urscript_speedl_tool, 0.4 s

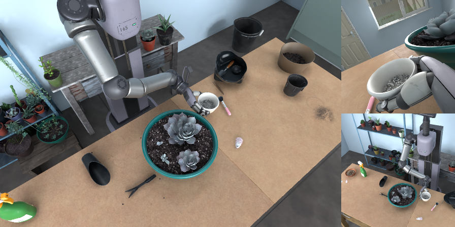R 163 809 584, 94 34 -6, -7 0 -100, 81, tips 12 -4 104, 17 93 100, 3 86 106, -10 88 102. Camera 1644, 0 84 55, 100 0 0

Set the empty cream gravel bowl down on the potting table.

speedl(in_tool([0.161, 0.058, -0.139, 0.08, -0.01, -0.06]), a=5)
rq_move(46)
set_thumb([-0.001, -0.004, 0.001])
set_index([0.000, 0.000, 0.000])
set_middle([0.001, -0.005, 0.002])
set_ring([0.000, 0.000, 0.000])
